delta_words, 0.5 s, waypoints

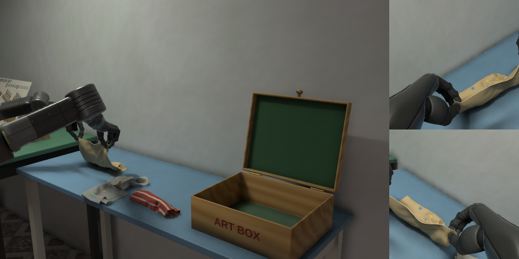R -366 476 1614, -9 97 22, 58 -13 81, 0, tips 17 45 122, 23 56 125, 6 52 123, -10 43 56, -22 42 51. L -522 476 1745, 23 97 -4, -68 13 -72, 0, tips 16 -44 122, 24 -55 124, 6 -53 123, -10 -43 56, -22 -42 50. Base. Camera 615, 0 25 97, 100 1 0

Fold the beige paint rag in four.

R left 20 down 22 near 24 tipaway 1 tipright 1t500512494i499492497m499496498r500500500l501499500 L left 21 down 23 near 25 tipaway 1 tipright 1 open 1t502487495i498507497m500506497r500501501l501501501 B500500500
